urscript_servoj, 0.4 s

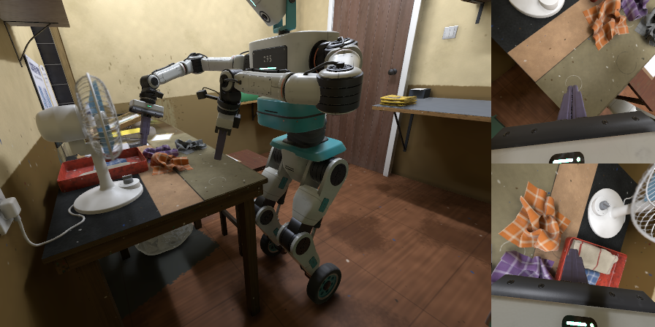R joints 100 57 -112 87 102 -52 -76, 587 -306 868, 34 26 -90, 91 15 38, 0. L joints 75 40 -81 119 76 -74 46, 407 49 861, 13 -33 -93, -55 -81 21, 1. Torso joints 320. Base. Camera 714 744 1134, -47 -79 -38, -84 53 -6
servoj([1.7464, 1.0004, -1.9591, 1.5152, 1.7754, -0.9035, -1.3314]) # right
rq_move(255) # right
servoj([1.3078, 0.6917, -1.4165, 2.0807, 1.3278, -1.2968, 0.8096]) # left
rq_move(254) # left
set_torso([0.320])
set_base([0.000, 0.000, 0.0000])

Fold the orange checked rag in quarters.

servoj([1.7072, 0.9551, -1.9466, 1.5089, 1.7868, -0.8974, -1.3370]) # right
rq_move(249) # right
servoj([1.2498, 0.5443, -1.4163, 1.9934, 1.2241, -1.2697, 1.1094]) # left
rq_move(244) # left
